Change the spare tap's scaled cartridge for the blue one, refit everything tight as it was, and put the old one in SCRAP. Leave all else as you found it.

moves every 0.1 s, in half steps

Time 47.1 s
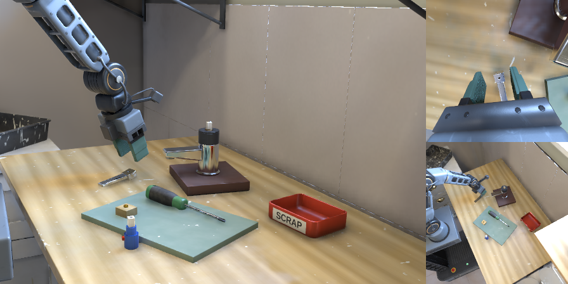C515 R455585549527593526571499430053e398482489

R516392499506512492500
R545402495508514488500
R574424489510516489500
R599454483510516489500
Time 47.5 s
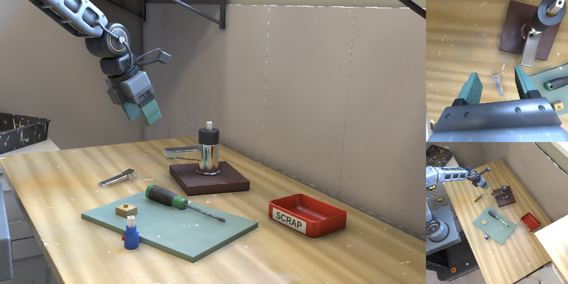C515 R462565548536589528565498424064e393479481

R613480481508514488500
R615494482507512490500
R609500481508510493500
R587502484508508493500
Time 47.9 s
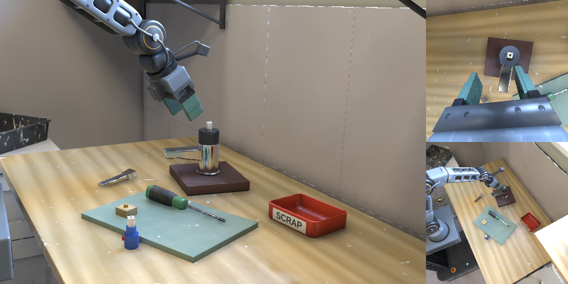C515 R489561543545584530556500417064e403483484

R561504489505506494500
R529502494
hold
R500500500
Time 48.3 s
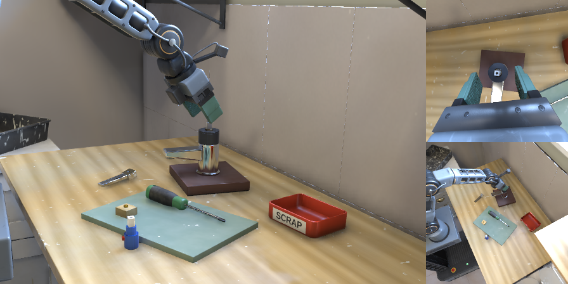C515 R497561541548582531554500416064e407484485

hold
R502504501
R508518506
R516532512
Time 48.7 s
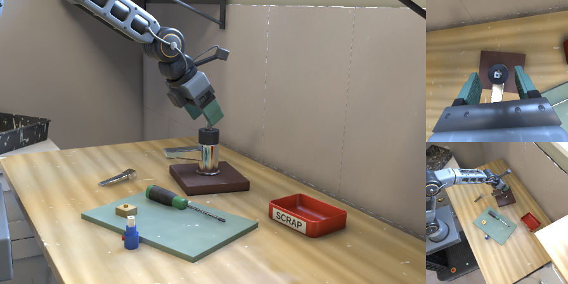C515 R498564542548582531554500416064e409485486

R516540512
R510538507
R505534503
R502530501
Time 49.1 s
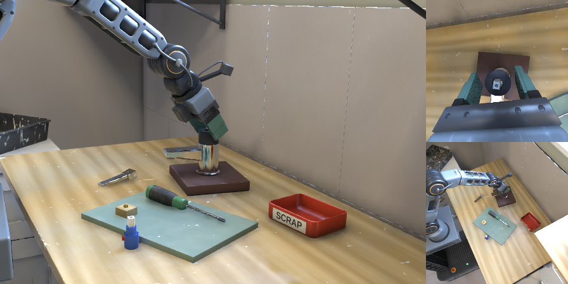C515 R501572544548582531554500416064e414488489

R500518500
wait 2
R500500500500500500474
hold
R500502500
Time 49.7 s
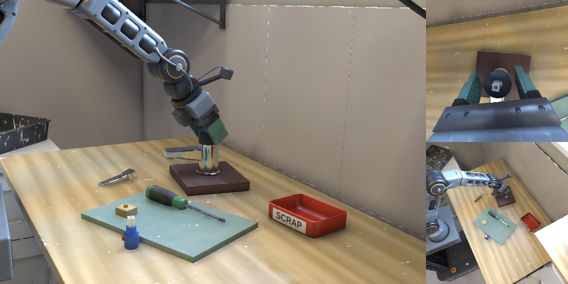C515 R501573544548582531554500416064e414489490

hold
hold
hold
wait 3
R500500500500500500490
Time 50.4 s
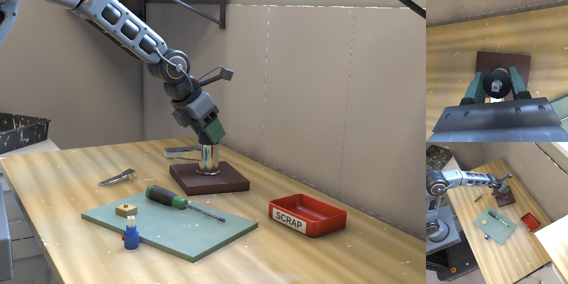C515 R501574544548582531554500416046e414489490

hold
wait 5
R500490500
R500482500
R498474499
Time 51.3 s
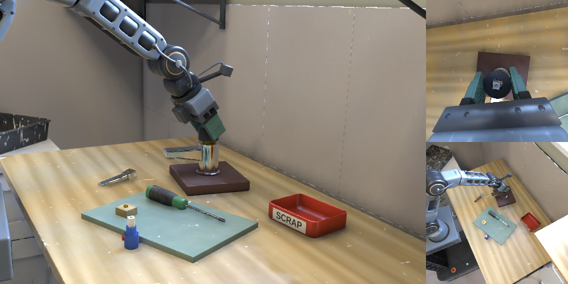C515 R500571544548582531554500416046e414489490

R500474500
R500464500
R500454500
R500454500
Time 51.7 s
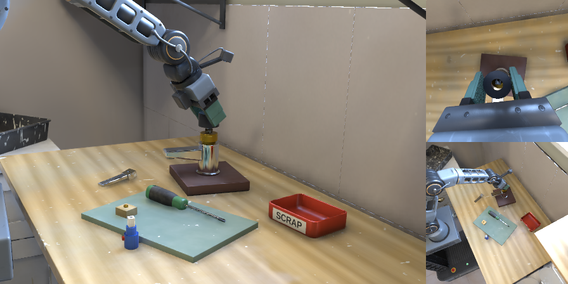C515 R500563544548582531554500416046e411487488

R500462500
R500478500
hold
hold
hold
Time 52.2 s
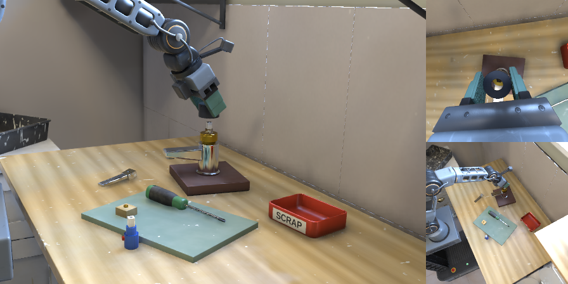C515 R500559544548582531554500416046e409486487

R490500520500498500500
R480500546500496500500
R467498573500492500500
R457498588500488500500
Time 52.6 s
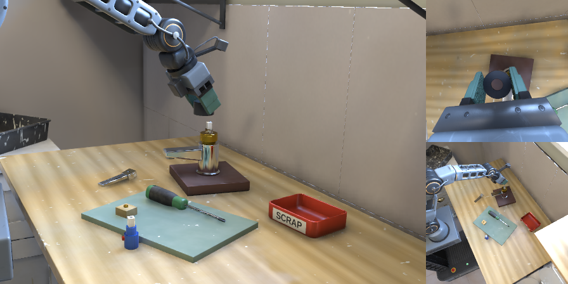C515 R496558553547582532556500417046e409486490

R453504597500488500500
R455512598500488500500
R460534587500486500500
R465560572500484500500
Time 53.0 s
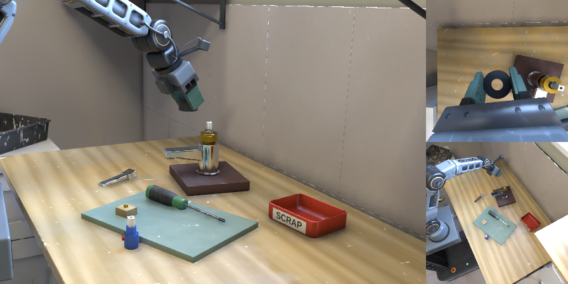C515 R487562574544582536564499423046e409490499

R477586547502484501500
R490600522502486501500
R496600505501490498500
R498594499501492498500
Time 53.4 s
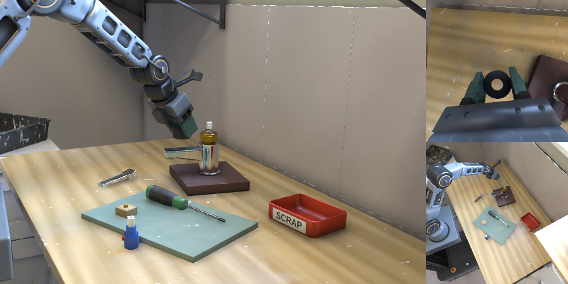C515 R483583581540582541572499430046e414498507

R501578498500494500500
R501560498
R500540500
R498526499500500500517
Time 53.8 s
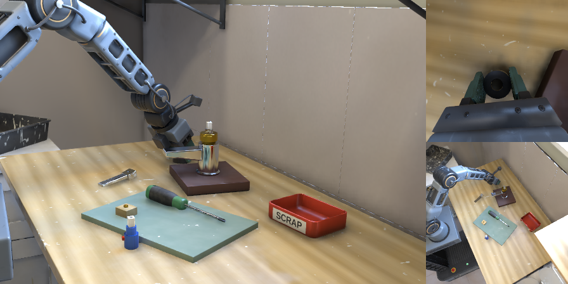C515 R483597581539582542573499432046e418503511

hold
hold
hold
hold
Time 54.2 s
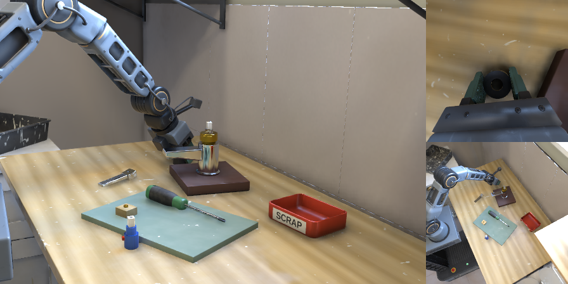C515 R483597581539582542573500432046e418504511

hold
hold
hold
R500500500
hold
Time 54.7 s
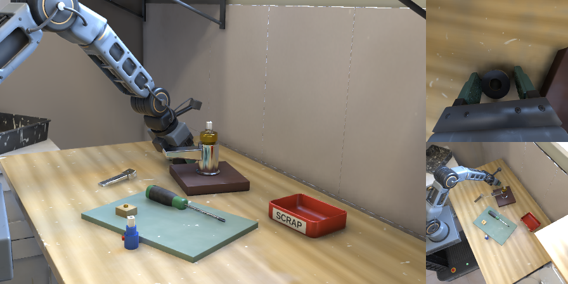C515 R483598581539582542573499432063e418504511

hold
R500478500
R500456500501502503494
R501444498506520514500
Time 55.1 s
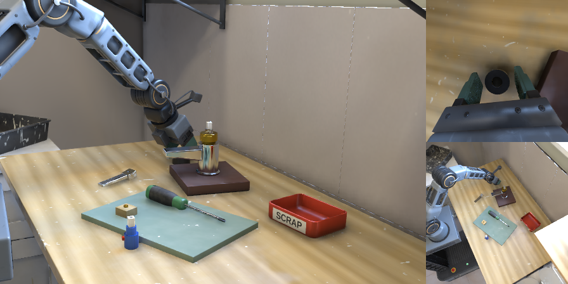C515 R483592581538583541572502430063e417502510

R501440498512542526500
R498434499516562536500
R498432499517574544500
R500434496517580544500
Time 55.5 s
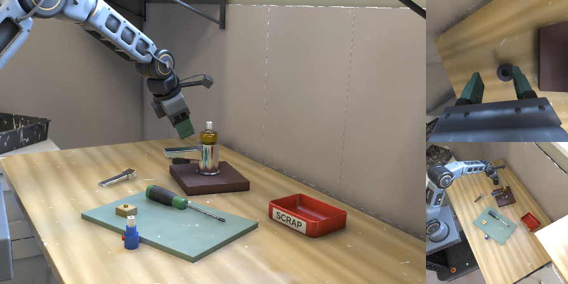C515 R483579580534587535534524409057e414498507

R503440490515582543500
R506448483514584540500
R510458476512584539500
R513466469511586537500
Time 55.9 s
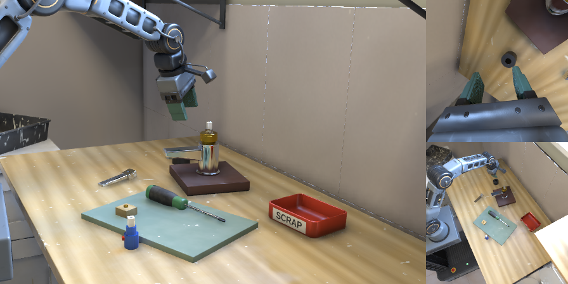C515 R484566576524594525457534416057e415497505

R516474461508588535500
R520482454505588531500
R523490449504588529500
R525494443502590528500
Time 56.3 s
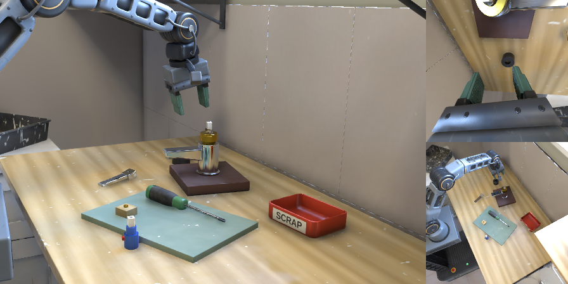C515 R488563567516597517412522458057e418497503

R527498440499592526500
R528500438496590522500
R528502438495590520500
R528504438494590517500
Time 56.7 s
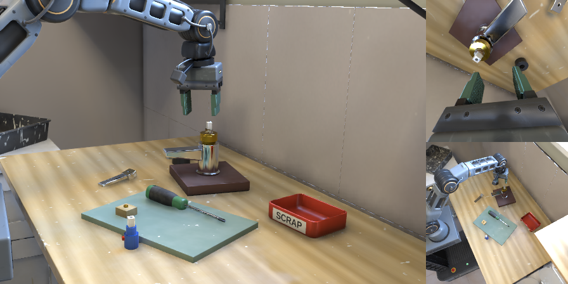C515 R495563551506600506406503534057e423499500

R526502441491584514500
R519502456493564510500
R513500473495542506500
R506500487496520503500
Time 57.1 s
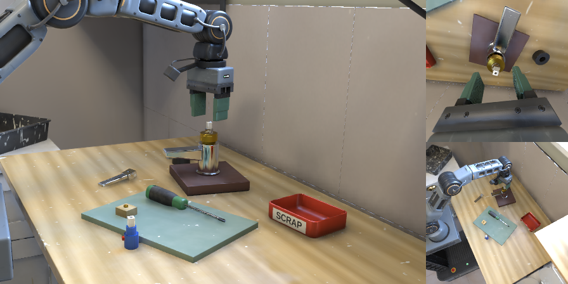C515 R498563543500600500429500570057e427502498

hold
R500500500500500500500
R500500500
R500504500
R498518499
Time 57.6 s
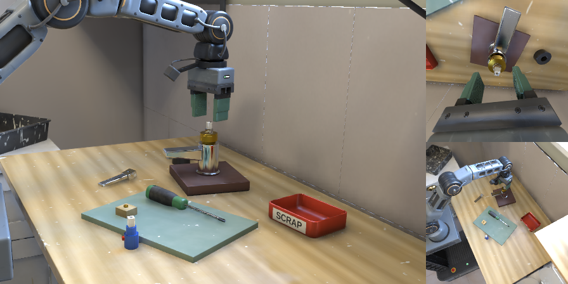C515 R499563542500600500429500571057e427502498

R498532499
R500538500
R500538500
R501534498
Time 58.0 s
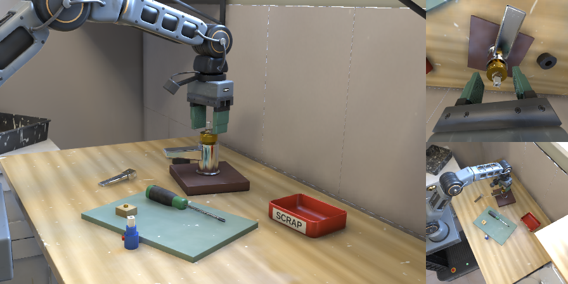C515 R498571542500600500429500571057e428503499

R499528497
R500514500
hold
R500500500
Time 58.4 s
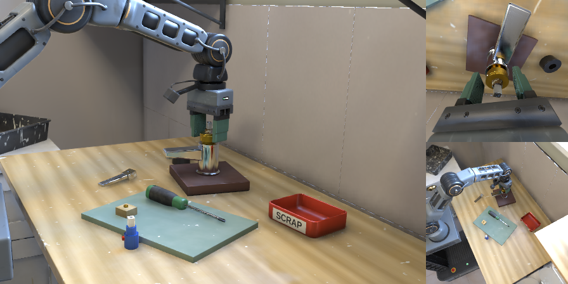C515 R498575542500600500429500571057e429504499

R500500500500500500473
R500500500
R500502500
hold
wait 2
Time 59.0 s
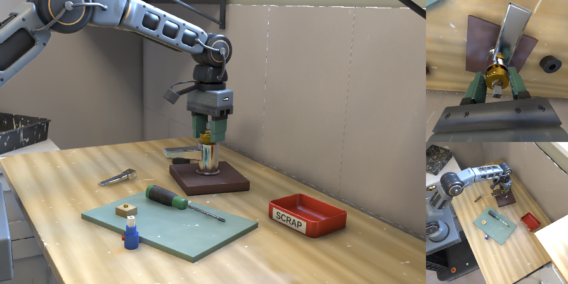C515 R498575542500600500429500571040e429504499

hold
hold
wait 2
R500502500500494500500
R500504500500486500500
